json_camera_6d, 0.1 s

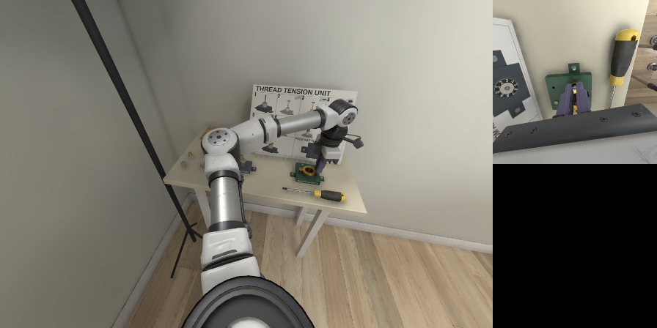R 276 17 637, 0 74 67, -4 67 -74, 8. Base. Head 1 42. Camera 495, 0 -74 -67
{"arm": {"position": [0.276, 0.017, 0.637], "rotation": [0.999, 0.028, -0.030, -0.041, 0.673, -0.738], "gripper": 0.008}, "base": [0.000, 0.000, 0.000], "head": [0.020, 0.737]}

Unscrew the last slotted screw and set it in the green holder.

{"arm": {"position": [0.276, 0.018, 0.636], "rotation": [0.898, -0.296, 0.327, 0.441, 0.605, -0.663], "gripper": 0.000}, "base": [0.000, 0.000, 0.000], "head": [0.020, 0.737]}
